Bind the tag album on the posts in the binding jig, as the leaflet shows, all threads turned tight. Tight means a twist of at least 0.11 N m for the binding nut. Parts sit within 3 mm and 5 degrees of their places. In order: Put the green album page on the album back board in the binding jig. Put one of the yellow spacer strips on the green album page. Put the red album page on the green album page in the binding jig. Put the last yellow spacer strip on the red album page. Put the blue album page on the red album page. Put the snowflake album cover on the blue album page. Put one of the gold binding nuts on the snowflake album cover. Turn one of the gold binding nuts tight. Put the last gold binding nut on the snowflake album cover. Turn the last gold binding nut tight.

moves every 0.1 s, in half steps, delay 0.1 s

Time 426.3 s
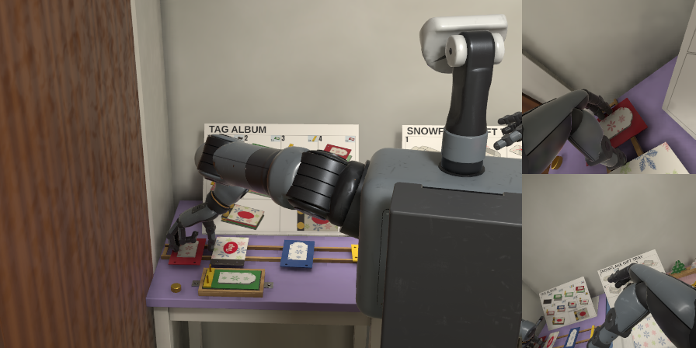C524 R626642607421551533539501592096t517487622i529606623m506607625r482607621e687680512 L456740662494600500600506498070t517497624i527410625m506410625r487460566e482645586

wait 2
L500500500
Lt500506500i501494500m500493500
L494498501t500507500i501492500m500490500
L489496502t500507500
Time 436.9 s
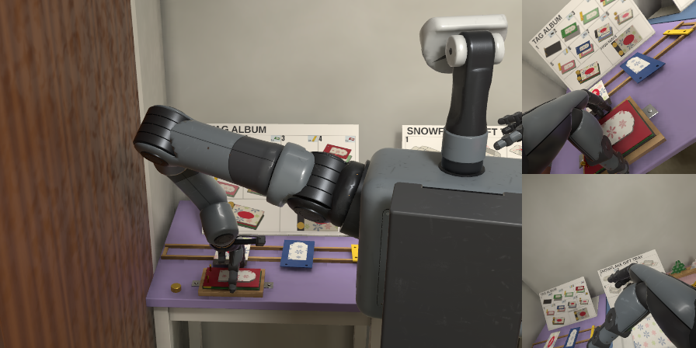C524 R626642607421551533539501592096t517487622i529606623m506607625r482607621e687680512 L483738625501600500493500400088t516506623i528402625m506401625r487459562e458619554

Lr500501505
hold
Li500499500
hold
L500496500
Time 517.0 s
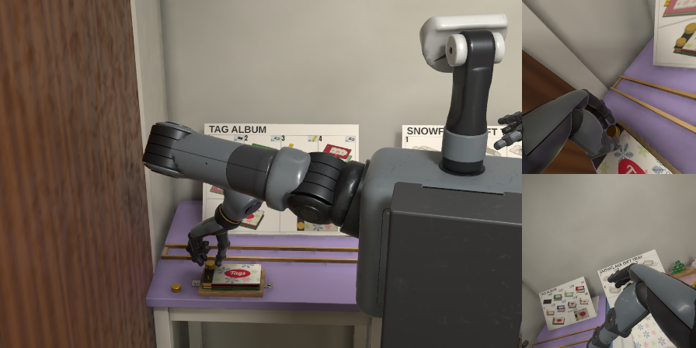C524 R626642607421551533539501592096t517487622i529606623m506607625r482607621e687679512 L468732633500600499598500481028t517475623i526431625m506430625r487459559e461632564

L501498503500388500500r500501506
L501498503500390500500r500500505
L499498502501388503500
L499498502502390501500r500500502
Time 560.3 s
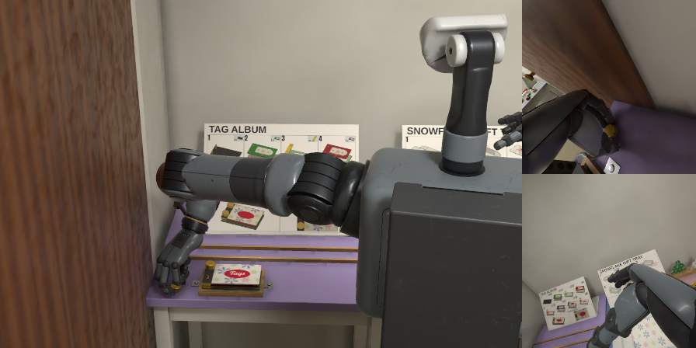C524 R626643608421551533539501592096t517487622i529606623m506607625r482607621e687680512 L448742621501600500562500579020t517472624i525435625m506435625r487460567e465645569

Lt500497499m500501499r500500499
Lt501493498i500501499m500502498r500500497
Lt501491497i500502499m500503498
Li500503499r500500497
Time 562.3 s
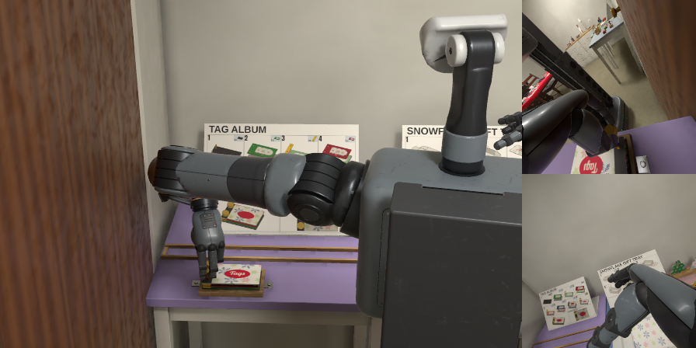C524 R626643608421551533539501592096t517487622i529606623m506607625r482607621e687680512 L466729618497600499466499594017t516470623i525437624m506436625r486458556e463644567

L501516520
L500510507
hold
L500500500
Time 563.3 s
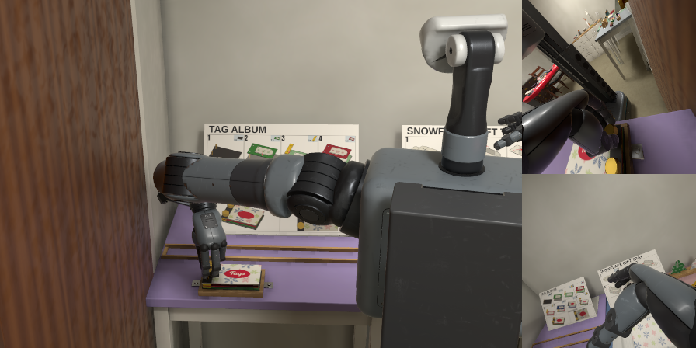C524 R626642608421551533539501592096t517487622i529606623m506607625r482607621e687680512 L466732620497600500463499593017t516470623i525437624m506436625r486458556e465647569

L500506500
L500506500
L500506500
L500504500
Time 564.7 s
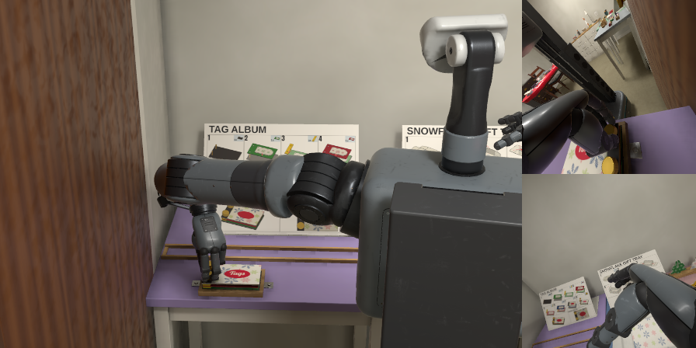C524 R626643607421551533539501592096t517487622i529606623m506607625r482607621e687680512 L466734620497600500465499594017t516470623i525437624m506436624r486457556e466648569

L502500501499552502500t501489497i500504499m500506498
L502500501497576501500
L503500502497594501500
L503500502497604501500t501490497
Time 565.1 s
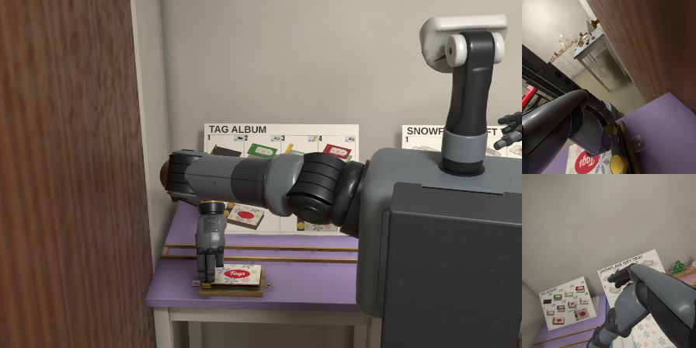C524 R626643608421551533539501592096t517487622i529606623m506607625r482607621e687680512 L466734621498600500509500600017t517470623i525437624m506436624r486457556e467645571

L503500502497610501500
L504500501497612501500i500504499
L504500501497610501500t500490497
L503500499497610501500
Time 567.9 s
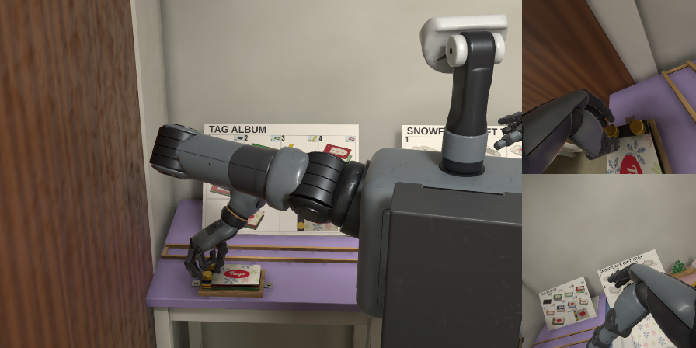C524 R626642608421551533539501592096t517487622i529606623m506607625r482607621e687680512 L467732621498600500586502551028t516475623i526431625m506430625r487458560e463636568

L498502499500390500500
L497502498503390499500
L496502499504390501500r500500502
L495502497503394499500
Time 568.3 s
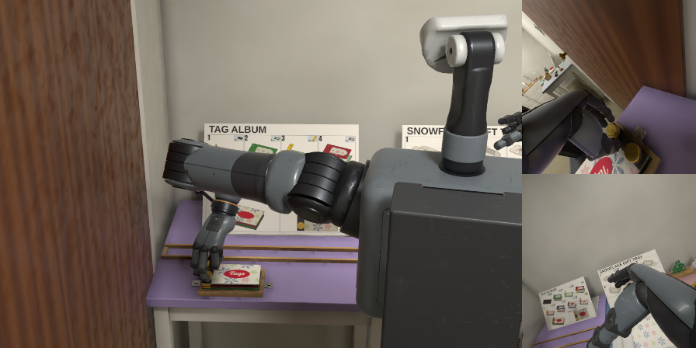C524 R626643608421551533539501592096t517487622i529606623m506607625r482607621e687680512 L467732621497600500520501598029t516476623i526431625m506430625r487460566e467644571

L497502498503416499500
L497502498503440499500
L498500499501468498500
hold
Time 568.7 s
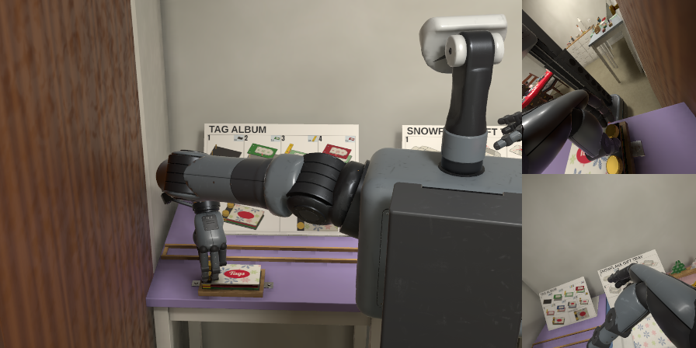C524 R626642608421551533539501592096t517487622i529606623m506607625r482607621e687680512 L466733620497600499464500593029t516476623i526431625m506430625r487460567e466647569

hold
hold
L500502500502504501500t500495500i499506500m500506500
L503502499502508501500t500490500i499511500m500512500
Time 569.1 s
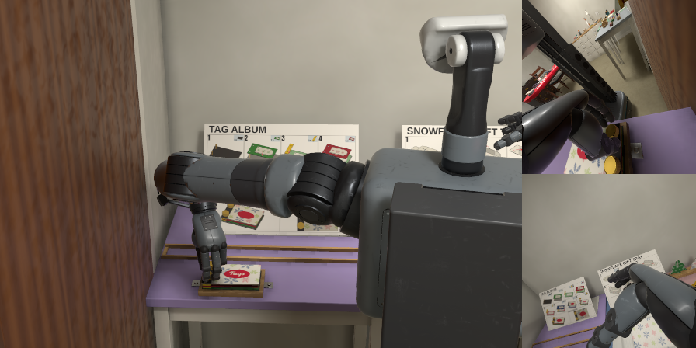C524 R626643608420551533539501592096t517487622i529606623m506607625r482607621e687680512 L466733620497600500463499593029t516476623i526431625m506430625r487460567e466647569

L503500499500516500500t501497500i500502500m500502500
L502500501498530499500t501495499i500502499m500502499r500500498
L502502501497552501500t501491497i500503498m500502497r500500497
L503502502497576501500t500490497
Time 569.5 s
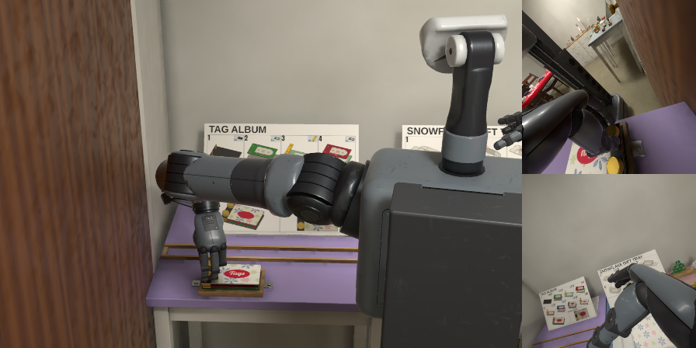C524 R626642607421551533539501592096t517487622i529606623m506607625r482607621e687680512 L467733620498600500480500598020t517471623i525435625m506435625r487460566e467646571

L503500502497594501500t500493498r500500497
L504500501497606501500t500493498i500504499m500503499r500500497
L504500501499610502500i500505499
L503500499498610499500t499492498i500506498m500505498r500500497
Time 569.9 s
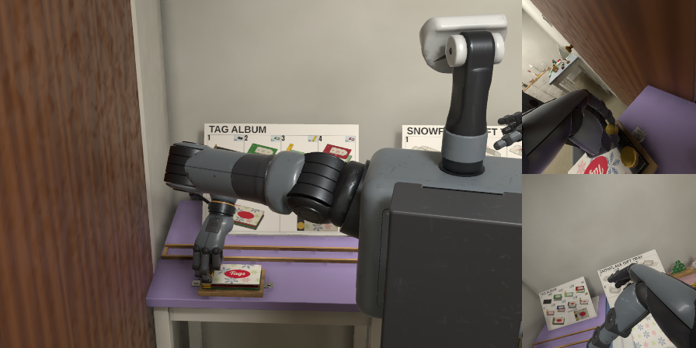C524 R626643608421551533539501592096t517487622i529606623m506607625r482607621e687680512 L467733621498600500549501587018t518469623i525435624m506435624r487460562e465640570

L503500499497610501500r500500497
L503500499497612501500
L503500499498612499500i500505499m500505499r500499498
L502500497498610499500
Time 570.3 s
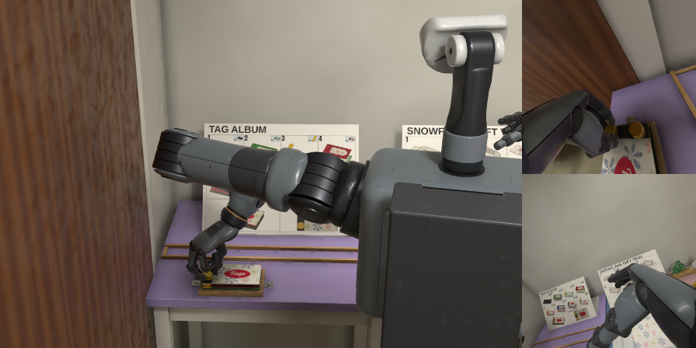C524 R626643608420551533539501592096t517487622i529606623m506607625r482607621e687680512 L468733621499600499597502523017t516469623i525436624m506435624r487460559e461631564

L502500497500610500500
L501500496500610500500t501492498r500499498
L501500496498610499500
L501500496498606499500
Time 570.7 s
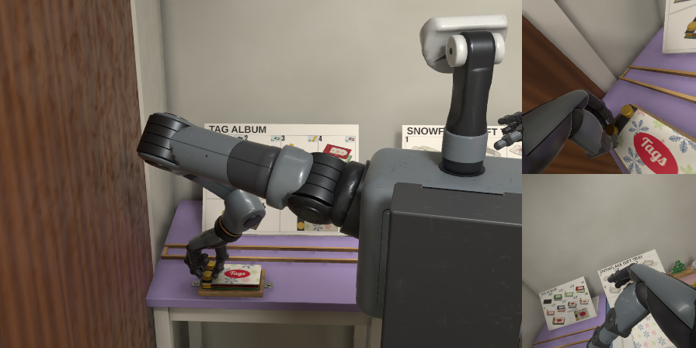C524 R626642607420551533539501592096t517487622i529606623m506607625r482607621e687680512 L468733620499600499582500443017t516469623i525436624m506435624r487459557e457619553

L498500496499586497500
L498500496499562497500
L498500499501532498500
hold
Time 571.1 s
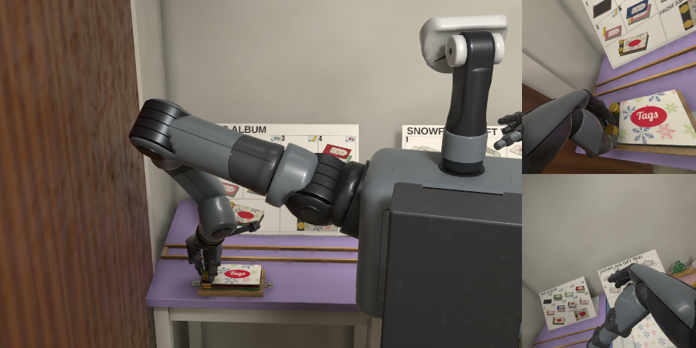C524 R626642607420551533539501592096t517487622i529606623m506607625r482607621e687680512 L468733620499600498538498408017t517469623i525436624m506435624r487458556e457614548

hold
L498498499501484498500t500494499i500504499m500504499r500499500
L500496500501466498500t500498500i500501500m500501500
L499496502500442500500t500501500i500499500m500499500r500501500
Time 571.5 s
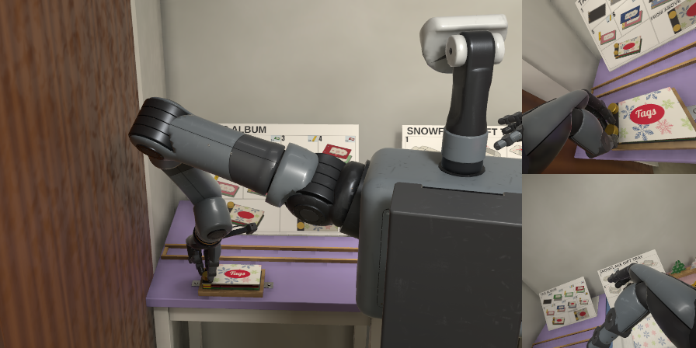C524 R626643608421551533539501592096t517487622i529606623m506607625r482607621e687680512 L468733620500600499544499410018t516470623i525436624m506435625r486458556e457614549

L501496503500420500500t500501500i500499500m500499500r500501500
L501496503499404502500t500502500i500498500m500498500
L501498503499394502500t501502500i500497500m500498500
L502498504499390502500t501503500m500497500e515552556
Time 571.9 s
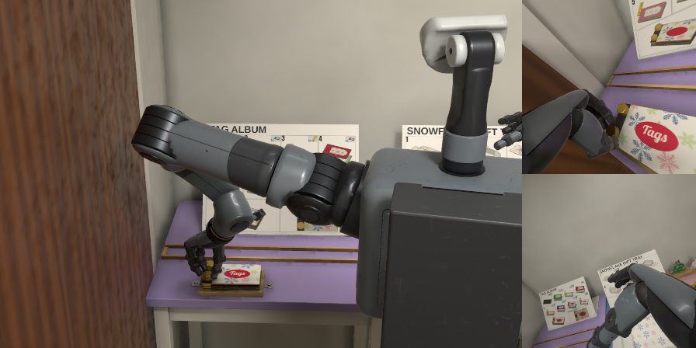C524 R626642607421551533539501592096t517487622i529606623m506607625r482607621e687680512 L468732620500600499588499452022t516472623i525434625m506433625r487458556e458623556

R500500500 L501498503500388500500i500498500r500500503
L499498504502390501500t500503500i500498500m500498500r500501505
L499502502501390503500r500502506
L499500502500390500500r500501506
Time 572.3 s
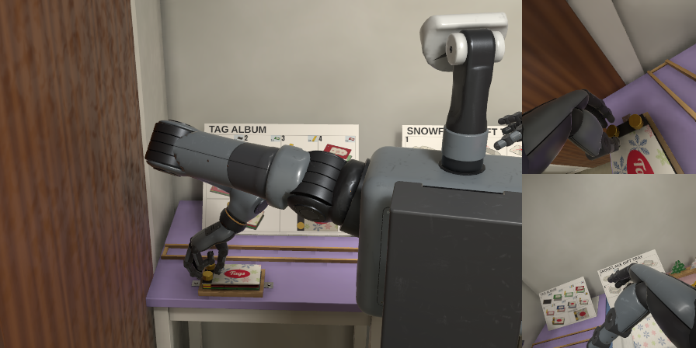C524 R626642607421551533539501592096t517487622i529606623m506607625r482607621e687679511 L468732621499600500595501532028t517475623i526431625m506431625r487459560e462633566

L500500500500388500500r500500505
L498500499500390500500
L497502498503390499500r500500502
L496502499503392499500
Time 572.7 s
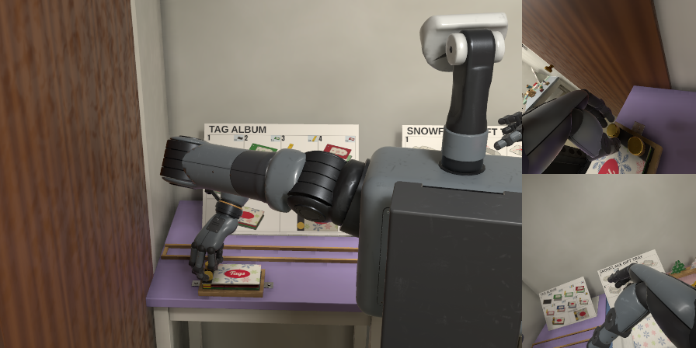C524 R626643608421551533539501592096t517487622i529606623m506607625r482607621e687679511 L467732621498600499540501592029t517476623i526430625m506430625r487460566e466642571

L496502499503396499500r500500501
L497502498503416499500
L497502498503440499500
L498502499502468501500
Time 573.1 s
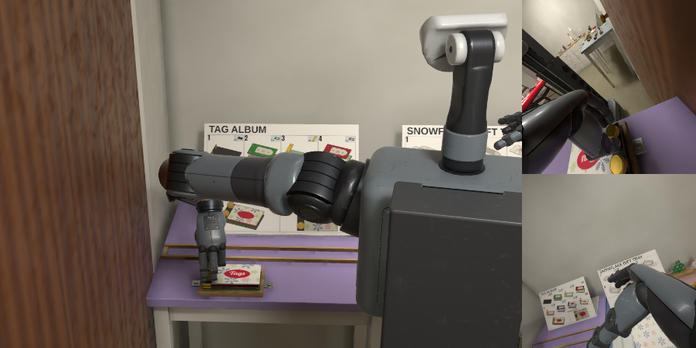C524 R626642607421551533539501592096t517487622i529606623m506607625r482607621e687679511 L467733620497600500472500596029t517476623i526430625m506430625r487460567e466647570

L500500500
hold
hold
L500500500501504498500t500498501i500502500m500503500
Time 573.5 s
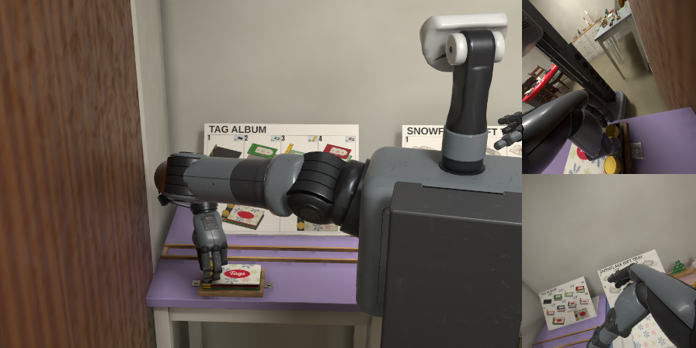C524 R626642607420551533539501592096t517487622i529606623m506607625r482607621e687679511 L467733620497600500463499593029t517476623i526430625m506430625r487460567e466647569

L498500499501508498500t500493501i499508500m500509500
L500500500500516500500t500494500i499506500m500506500
L502500501497530501500t500495499i500502500m500503499r500500499
L503502502497552501500t501493498i500501499m500502498r500500497
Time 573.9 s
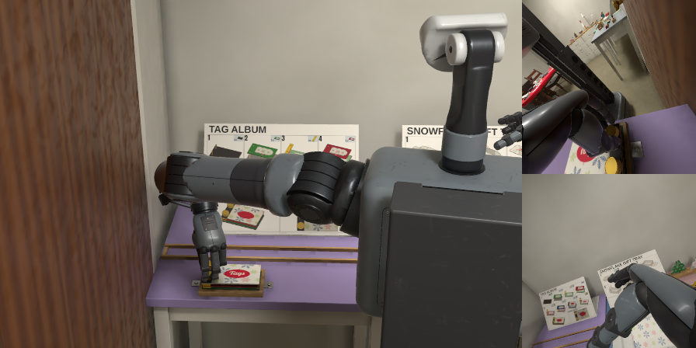C524 R626642607421551533539501592096t517487622i529606623m506607625r482607621e687679511 L467733620497600500472499596020t517472624i525436625m506436625r487460567e466647570

L503502502498574499500t501492497i500502499m500503498
L503500499498594499500t500494498m500502499r500500497
L503500499499606502500i500504499m500503499r500500497
L503500499499610502500t500493499i500505499r500500497
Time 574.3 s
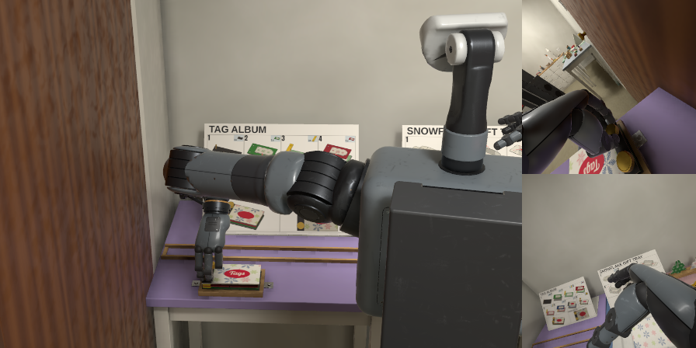C524 R626643608421551533539501592096t517487622i529606623m506607625r482607621e687679511 L467733621499600500530501595018t518470623i525434624m506436624r487460563e466642571

L503500499497610501500t500493498r500500497
L503500499497610501500t500491498i500506499m500505499r500500497
L503500499500610500500
L501500498500610500500i499507498m500506498r500499497
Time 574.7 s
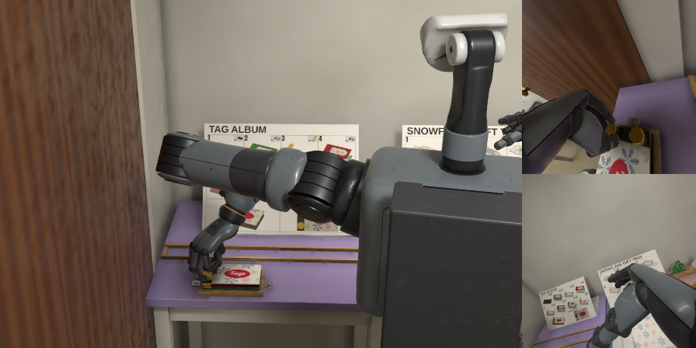C524 R626642607420551533539501592096t517487622i529606623m506607625r482607621e687679511 L468733621499600499591501542018t517469623i525435625m506436624r487460559e462633565

L501500498498610499500
L501502498498608499500
L502502497500608500500
L501500496500610500500i500505499r500498499
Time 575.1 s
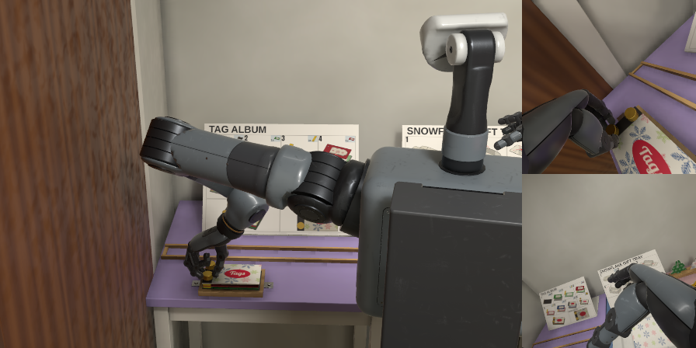C524 R626642607420551533539501592096t517487622i529606623m506607625r482607621e686679511 L468733621499600499592500462017t517470623i525436624m506436624r487459557e458622555

L501500496499606497500
L499500494499586497500
L499502497501562498500
L498502499501532498500
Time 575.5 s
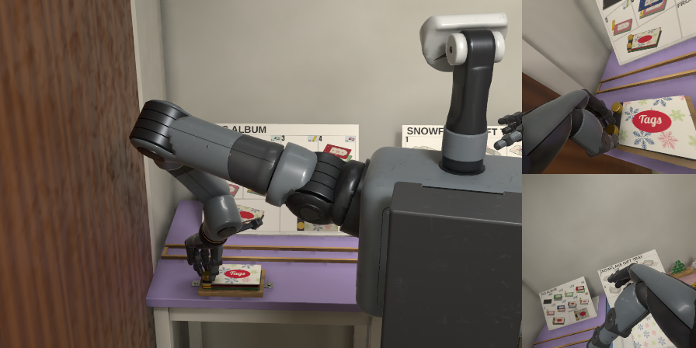C524 R626642607420551533539501592096t517487622i529606623m506607625r482607621e687679511 L468733620500600498545499411017t517469623i525435625m506436624r486457556e457614549

hold
hold
hold
L500498500500484500500t500493499i500505499m500504499
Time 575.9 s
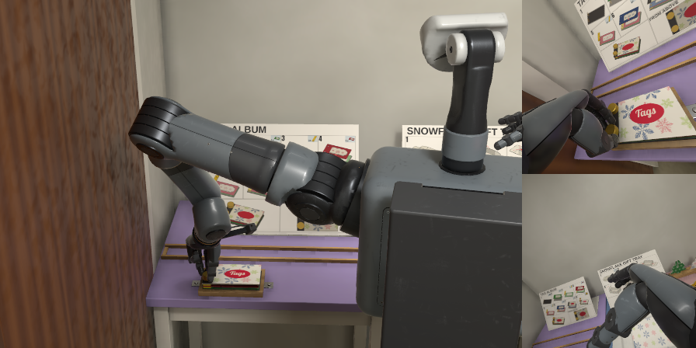C524 R626642607420551533539501592096t517487622i529606623m506607625r482607621e686679511 L468733620500600499537499407017t517469623i525436625m506436624r486457556e457614548

L500496500500466500500t500498500i500502500m500501500
L502496501500444500500t500501500i500499500m500499500
L501496503500422500500i500499500
L501496503500404500500t501502499i500498499m500498499
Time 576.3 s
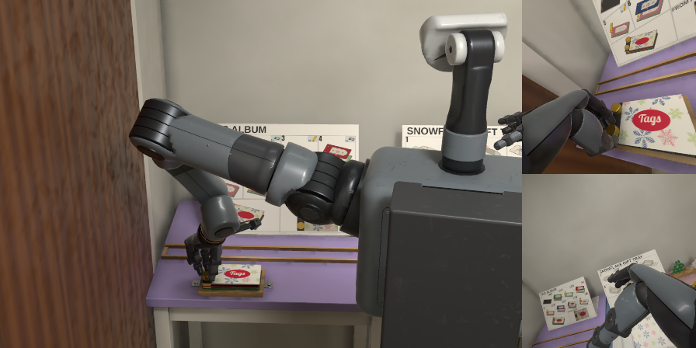C524 R626642607421551533539501592096t517487622i529606623m506607625r482607621e687679511 L468733620500600499564499423020t517471624i525434625m506434625r486457556e457617551

L501498503499392502500t501502500i500497500
L501498506499388502500t500504500i500496500m500496500e517552557
L501498506499390502500r500501502
L499496504501390503500r500501505
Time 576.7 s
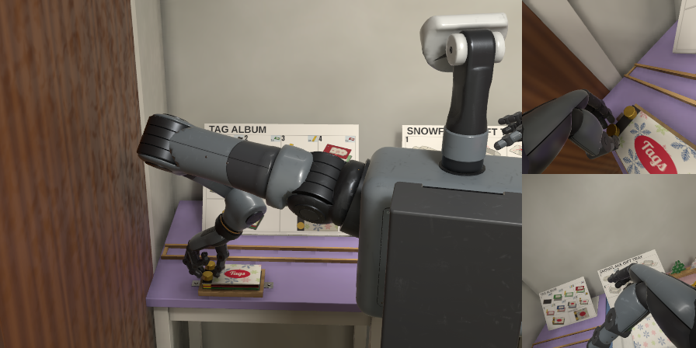C524 R626643607421551533539501592096t517487622i529606623m506607625r482607621e687680512 L468732621500600500600500491026t517474623i526431625m506432624r486457556e460628562

L499498502502390501500t500502500r500501505
L499500502500390500500r500501505
L497500501500388500500r500501505
L497500501500388500500r500501504
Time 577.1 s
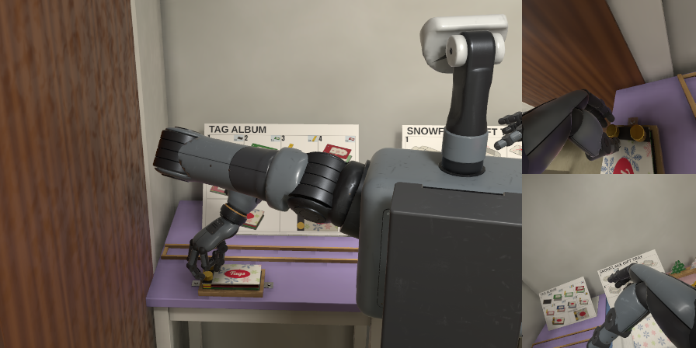C524 R626642607421551533539501592096t517487622i529606623m506607625r482607621e687680512 L468732621499600500574501567029t517476623i526430625m506430624r487458562e465638570

L497502498503390499500r500501504
L497502498503392499500
L497502498503394499500
L497502498503416499500
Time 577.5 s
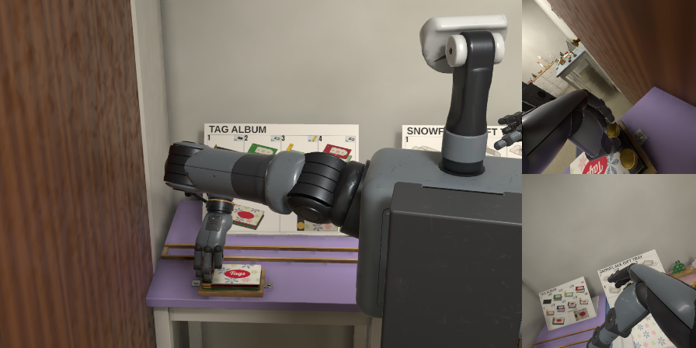C524 R626642607421551533539501592096t517487622i529606623m506607625r482607621e687680512 L467732621498600500500500600029t517476623i526430625m506430624r487460567e467645571

L497502498502440501500
L498500499500470500500
L500500500501490498500
hold
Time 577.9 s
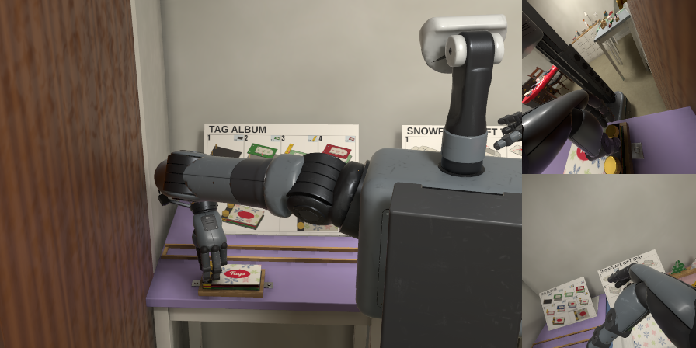C524 R626642607421551533539501592096t517487622i529606623m506607625r482607621e687680512 L467733620497600499463500593029t517476623i526430625m506430624r487460567e466647569

hold
L500500500500504500500t500498500i500503500m500502500
L500500500500510500500t500493500i499509500m500508500
L500500500500518500500t500494500i499507500m500506500
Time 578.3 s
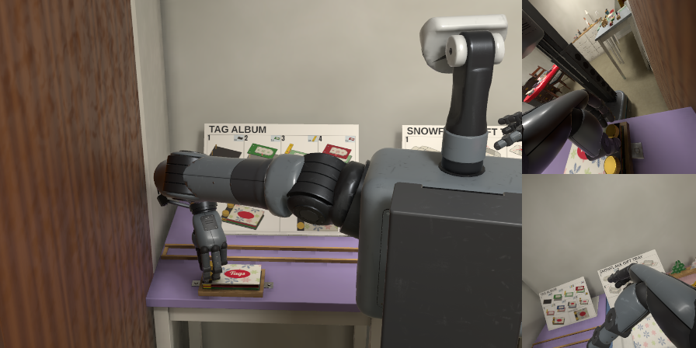C524 R626642607421551533539501592096t517487622i529606623m506607625r482607621e687680512 L467733620498600500464499593028t517475623i526431625m506431624r487460567e466646570

L500500500500530500500i500502499m500502499r500500499
L502500501499552502500t501494498i500502498m500501498r500500497
L502502501499574502500t501490497i500504498m500503498
L504502501497594501500r500500497
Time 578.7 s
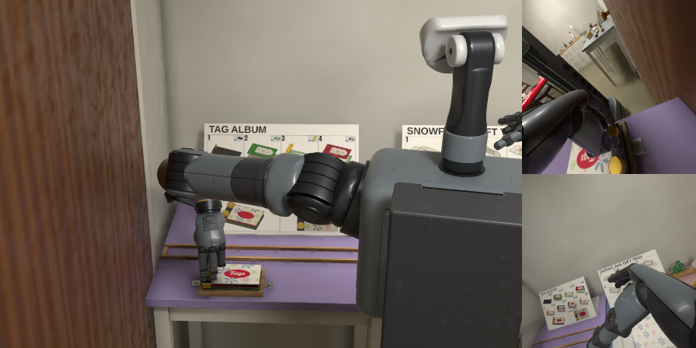C524 R626642607421551533539501592096t517487622i529606623m506607625r482607621e687680512 L467733621498600500494500600019t518470623i525435624m506435623r487460565e467644571

L504500501497606501500t500492498i500505499m500504499r500500497
L504500501497610501500r500500497
L503500499497612501500t499493498r500500497
L503502499497612501500r500500497
